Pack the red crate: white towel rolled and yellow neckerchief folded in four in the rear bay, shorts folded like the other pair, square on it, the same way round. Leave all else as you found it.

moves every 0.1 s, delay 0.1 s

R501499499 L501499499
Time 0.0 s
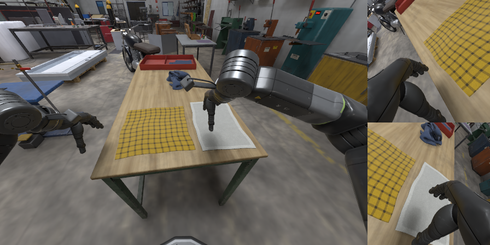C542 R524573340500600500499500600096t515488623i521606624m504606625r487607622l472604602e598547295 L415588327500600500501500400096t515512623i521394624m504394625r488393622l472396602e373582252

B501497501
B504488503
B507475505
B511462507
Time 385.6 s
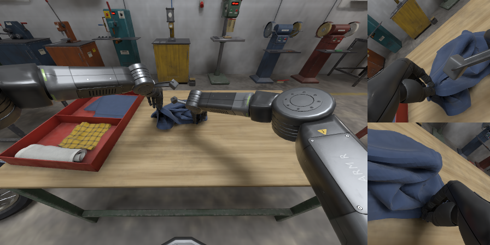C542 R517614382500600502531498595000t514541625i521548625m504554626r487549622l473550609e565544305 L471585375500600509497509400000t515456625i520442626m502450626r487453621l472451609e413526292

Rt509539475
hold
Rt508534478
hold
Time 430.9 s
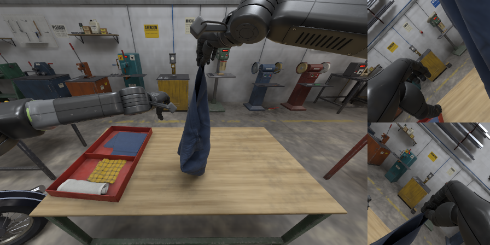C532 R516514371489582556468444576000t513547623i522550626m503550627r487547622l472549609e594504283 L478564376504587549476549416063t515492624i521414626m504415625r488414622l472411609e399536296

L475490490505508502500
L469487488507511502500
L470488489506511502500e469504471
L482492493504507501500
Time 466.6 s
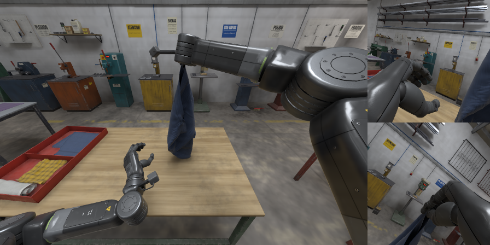C533 R499518406499568573499427568000t511550622i522548625m502554628r487547622l472549609e561516303 L461599347524535590572556459042t515482624i521425625m504425625r488424622l472422609e392604275

R497486489502500500500 L513498498514496510500
R498485489 L513498498514496510500
R498485489502499500500 L513498498514496511500
R497485488502499500500 L513498498514496511500
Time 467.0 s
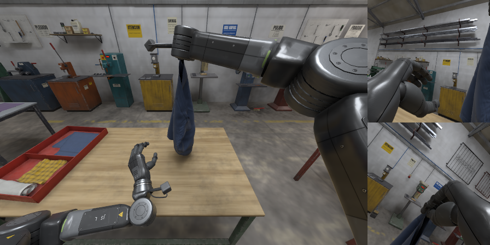C532 R497512402499566576500424566000t511550622i522548625m502554628r487547622l472549609e561513302 L465597347515521597561575475042t515482624i521425625m504425625r488424622l472422609e397607278

R497486488502500500500 L513498498514496511500
R497485489502500500500 L513497498514497511500e512501509
R497486489502500500500 L513497498514497511500
R497485489502500500500 L513498499514496511500e512505505
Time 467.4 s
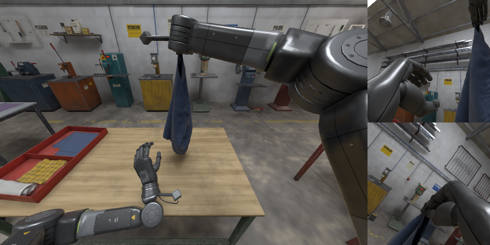C532 R496507398499564577499423564000t511550622i522548625m502554628r487547622l472549609e561511300 L469596346508506600551585491042t515482624i521425625m504425625r488424622l472422609e403609280

R497485488502500500500 L513499498514496511500e513511500
R497485488502500500500 L512498498513496511500e512509500
R497486489502500500500 L511498498513496511500e511503504
R497486489502500500500 L512497499514497510500
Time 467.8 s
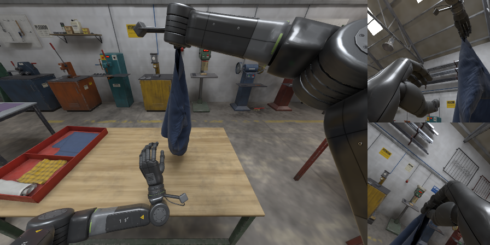C532 R494501394499562579499421562000t511550622i522548625m502554628r487547622l472549609e560508298 L474595346503485599535593513042t515482624i521425625m504425625r488424622l472422609e407612282

R497486489502500500500 L512498500514497511500
R497486489502500500500 L512498500514496511500
R497485489502500500500 L512498499514496511500
R497485489502500500500 L512497499514496511500
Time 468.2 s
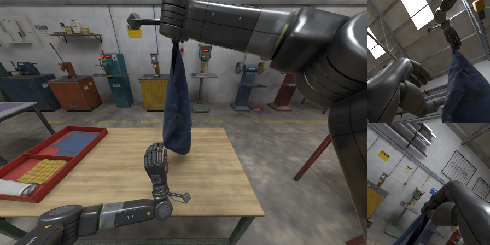C532 R492497391499560580499420560000t511550622i522548625m502554628r487547622l472549609e560506297 L478594346501469595522593530042t515482624i521425625m504425625r488424622l472422609e412612285

R497485489502500500500e496493493 L511498499513496511500
R497486489502500500500 L511498499513497510500
R498491492 L507498499508498506500
R500495496
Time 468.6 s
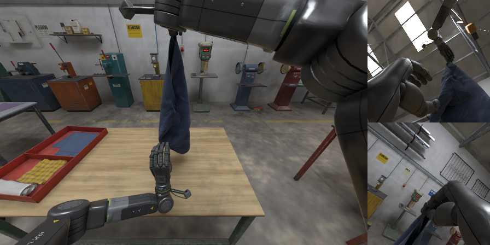C532 R491492387499558581499419558000t511550622i522548625m502554628r487547622l472549609e558503294 L483593346502451587506587548042t515482624i521425625m504425625r488424622l472422609e415611288

hold
hold
hold
R501498498
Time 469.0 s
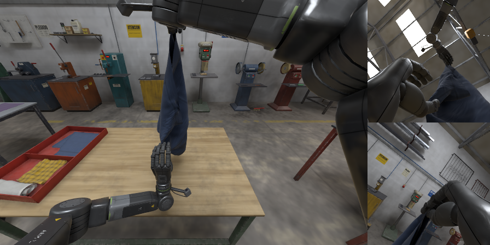C532 R490490386499557582499418557000t511550622i522548625m502554628r487547622l472549609e558503294 L484592346503447585502585553042t515482624i521425625m504425625r488424622l472422609e416611289

R500498498
L500499499
hold
hold
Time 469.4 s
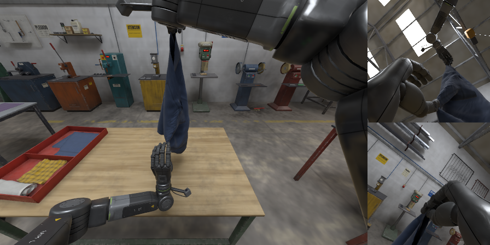C532 R490490386499557582499418557000t511550622i522548625m502554628r487547622l472549609e558503294 L484592346503447585502585553042t515482624i521425625m504425625r488424622l472422609e416611289

hold
hold
hold
hold
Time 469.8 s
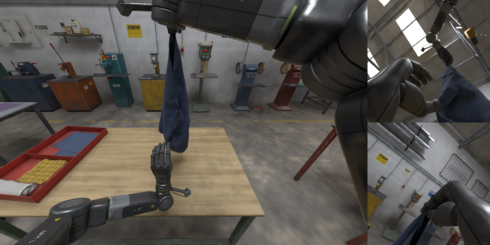C532 R490490386499557582499418557000t511550622i522548625m502554628r487547622l472549609e558503294 L484592346503447585502585553042t515482624i521425625m504425625r488424622l472422609e416611288

hold
hold
hold
hold
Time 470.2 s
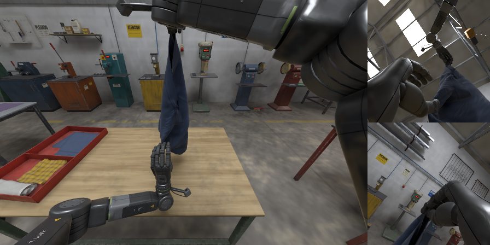C532 R490490386499557582499418557000t511550622i522548625m502554628r487547622l472549609e558503294 L484592346503447585502585553042t515482624i521425625m504425625r488424622l472422609e416611288

hold
hold
hold
hold
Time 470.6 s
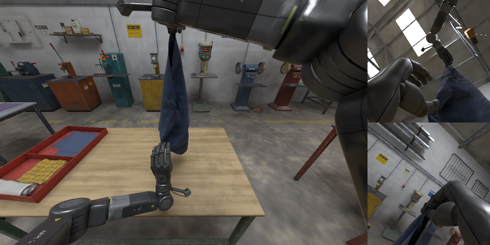C532 R490490386499557582499418557000t511550622i522548625m502554628r487547622l472549609e558503294 L484592346503447585502585553042t515482624i521425625m504425625r488424622l472422609e416611288

hold
hold
hold
hold
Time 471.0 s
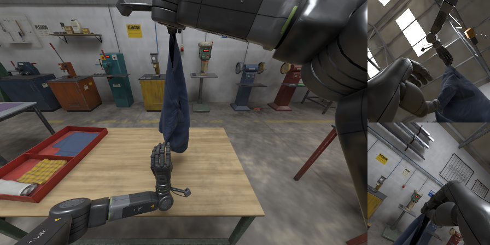C532 R490490386499557582499418557000t511550622i522548625m502554628r487547622l472549609e558503294 L484592346503447585502585553042t515482624i521425625m504425625r488424622l472422609e416611288

hold
hold
hold
hold
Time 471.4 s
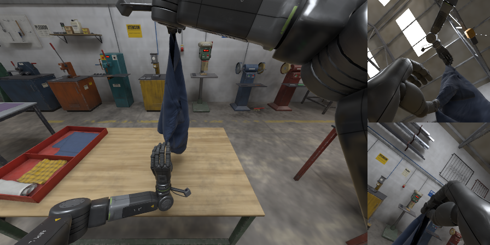C532 R490490386499557582499418557000t511550622i522548625m502554628r487547622l472549609e558503294 L484592346503447585502585553042t515482624i521425625m504425625r488424622l472422609e416611288

hold
hold
hold
hold
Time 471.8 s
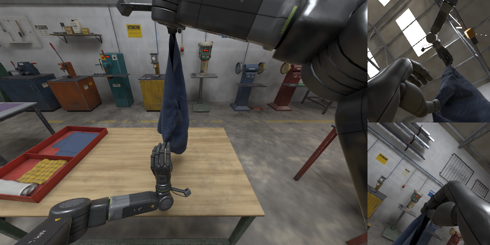C532 R490490386499557582499418557000t511550622i522548625m502554628r487547622l472549609e558503294 L484592346503447585502585553042t515482624i521425625m504425625r488424622l472422609e416611288

hold
hold
hold
hold
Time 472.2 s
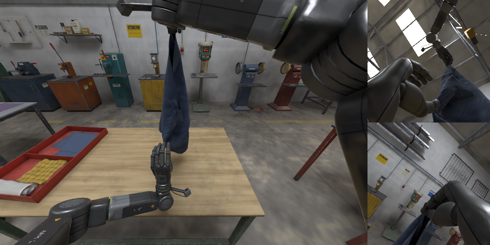C532 R490490386499557582499418557000t511550622i522548625m502554628r487547622l472549609e558503294 L484592346503447585502585553042t515482624i521425625m504425625r488424622l472422609e416611288

hold
hold
hold
hold
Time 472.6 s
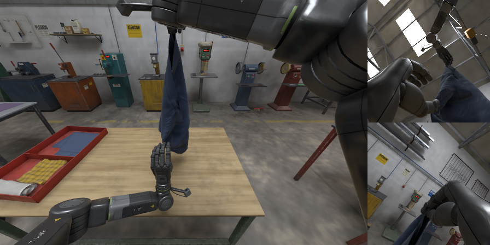C532 R490490386499557582499418557000t511550622i522548625m502554628r487547622l472549609e558503294 L484592346503447585502585553042t515482624i521425625m504425625r488424622l472422609e416611288

hold
hold
hold
hold
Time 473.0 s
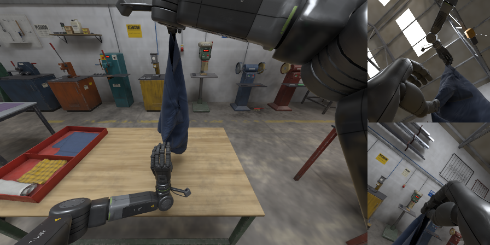C532 R490490386499557582499418557000t511550622i522548625m502554628r487547622l472549609e558503294 L484592346503447585502585553042t515482624i521425625m504425625r488424622l472422609e416611288

hold
hold
hold
hold
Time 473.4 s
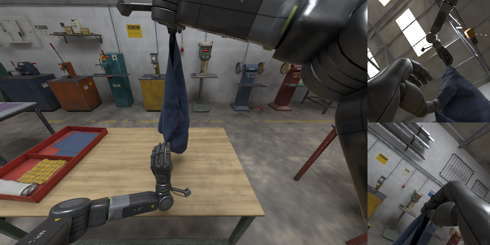C532 R490490386499557582499418557000t511550622i522548625m502554628r487547622l472549609e558503294 L484592346503447585502585553042t515482624i521425625m504425625r488424622l472422609e416611288

hold
hold
hold
hold
hold
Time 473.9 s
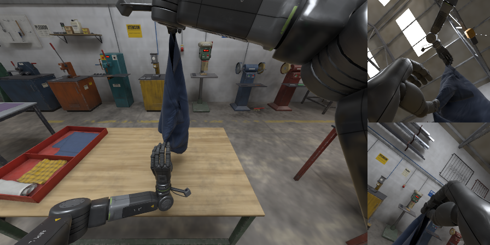C532 R490490386499557582499418557000t511550622i522548625m502554628r487547622l472549609e558503294 L484592346503447585502585553042t515482624i521425625m504425625r488424622l472422609e416611288

hold
hold
hold
L507498507505497501500
L514498515509493501500e529507506
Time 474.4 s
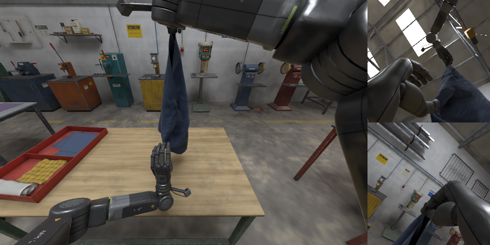C532 R490490386499557582499418557000t511550622i522548625m502554628r487547622l472549609e558503294 L484592346503447585502585553042t515482624i521425625m504425625r488424622l472422609e416611288

L518497521511491501500e540507509
L518498521510491500500e542503510
L518496521511491500500e545500510
L517495520510491501500e546500508
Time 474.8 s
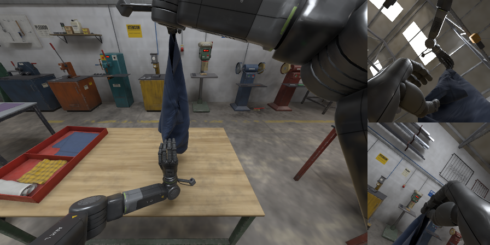C532 R490490386499557582499418557000t511550622i522548625m502554628r487547622l472549609e558503294 L488592352496438578496578562042t515482624i521425625m504425625r488424622l472422609e429613292

L512492518508493501500e537496508
L507489516505495501500
L504487515504496501500
L504486516503497501500
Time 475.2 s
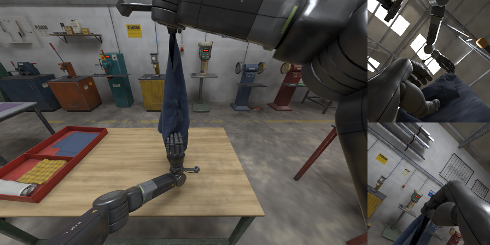C533 R490490386499557582499418557000t511550622i522548625m502554628r487547622l472549609e558503294 L494588361488427568487569572042t515482624i521425625m504425625r488424622l472422609e444611295

L504486516503497501500
L504487515504497500500
L503491509
hold
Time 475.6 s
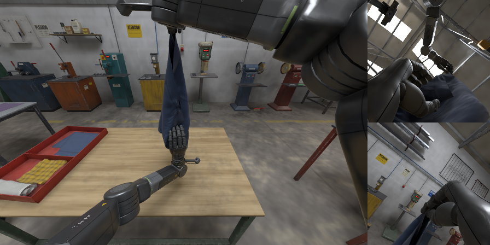C533 R490490386499557582499418557000t511550622i522548625m502554628r487547622l472549609e558503294 L495583368486424563483565574042t515482624i521425625m504425625r488424622l472422609e454606299

hold
hold
hold
hold
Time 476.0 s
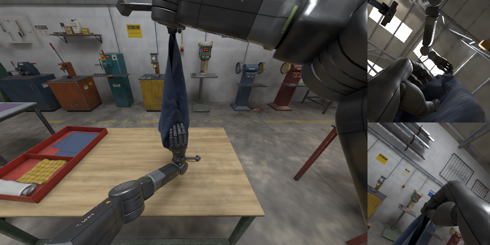C533 R490490386499557582499418557000t511550622i522548625m502554628r487547622l472549609e558503294 L496582369486423563483564575042t515482624i521425625m504425625r488424622l472422609e456605299

L499499498
hold
hold
hold
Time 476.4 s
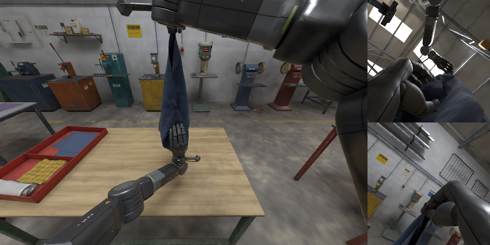C533 R490490386499557582499418557000t511550622i522548625m502554628r487547622l472549609e558503294 L496582368486423563483564575042t515482624i521425625m504425625r488424622l472422609e455605299

hold
hold
hold
hold
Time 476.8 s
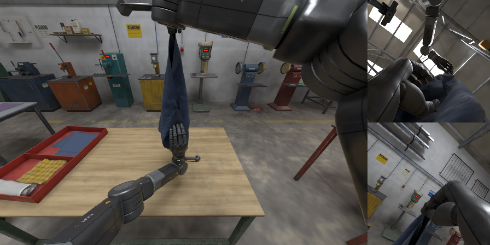C533 R490490386499557582499418557000t511550622i522548625m502554628r487547622l472549609e558503294 L496582368486423563483564575042t515482624i521425625m504425625r488424622l472422609e455605299

hold
hold
hold
hold
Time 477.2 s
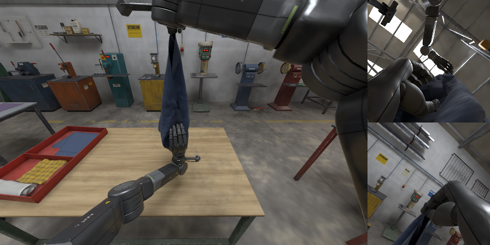C533 R490490386499557582499418557000t511550622i522548625m502554628r487547622l472549609e558503294 L496582368486423563483564575042t515482624i521425625m504425625r488424622l472422609e455605299

hold
hold
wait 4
L497498498498500500500t500505500i500495500m500494500r500495500l500495500
L494497498495500499500t500506500i500494500r500494500
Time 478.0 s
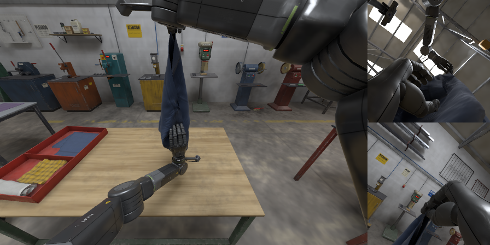C533 R490490386499557582499418557000t511550622i522548625m502554628r487547622l472549609e558503294 L496582368486423563483564575042t515482624i521425625m504425625r488424622l472422609e455605299

L492497498493500499500m500495500l500495500
L492497498494500499500
L492497498494500499500
L493497498494500499500
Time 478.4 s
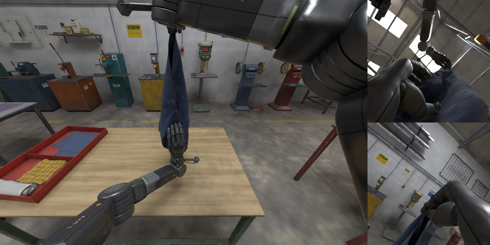C533 R490490386499557582499418557000t511550622i522548625m502554628r487547622l472549609e558503294 L493582369485429569484570569054t515487624i521419625m504419625r488419622l472416609e446607298

L496494499496500499500e488498501
L499491499
L500488500
L501489500
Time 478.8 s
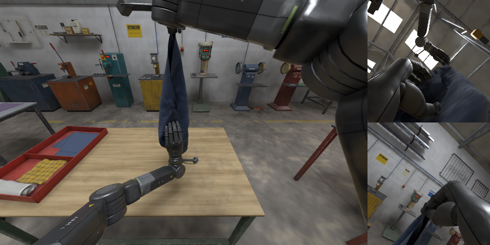C533 R490490386499557582499418557000t511550622i522548625m502554628r487547622l472549609e558503294 L491581369484433573485575565054t515487624i521419625m504419625r488419622l472416609e441607298

L500488501
L500489500
hold
L500497499
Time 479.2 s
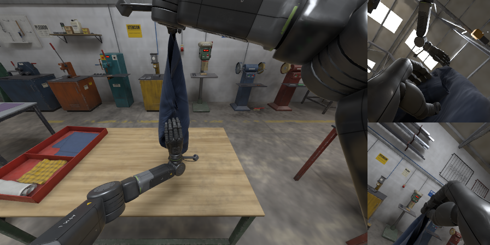C533 R490490386499557582499418557000t511550622i522548625m502554628r487547622l472549609e558503294 L491577369484433573485575565054t515487624i521419625m504419625r488419622l472416609e439606299

hold
hold
hold
hold
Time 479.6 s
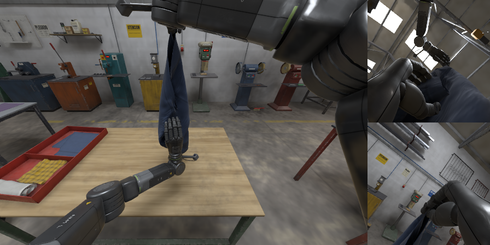C533 R490490386499557582499418557000t511550622i522548625m502554628r487547622l472549609e558503294 L491576370484433573485574565054t515487624i521419625m504419625r488419622l472416609e439606299

L501499498
hold
hold
L501498499
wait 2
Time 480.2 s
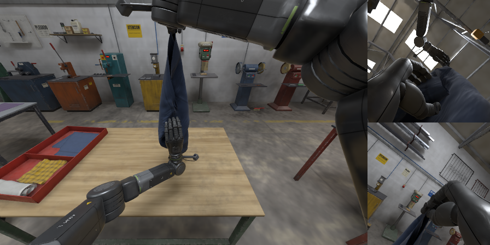C533 R490490386499557582499418557000t511550622i522548625m502554628r487547622l472549609e558503294 L491576369484433573485574565054t515487624i521419625m504419625r488419622l472416609e439606299

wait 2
L500499498
L500498499
L500497500
L500495502
L500494503
L501494502
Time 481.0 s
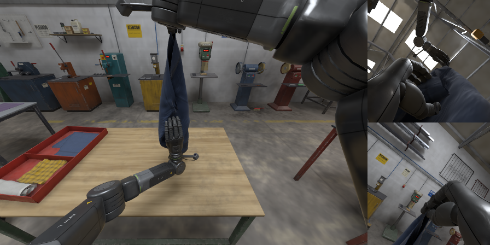C533 R490490386499557582499418557000t511550622i522548625m502554628r487547622l472549609e558503294 L491575370484433573485574565054t515487624i521419625m504419625r488419622l472416609e440605300

L501494500
L501494499
L501494499
L501494499
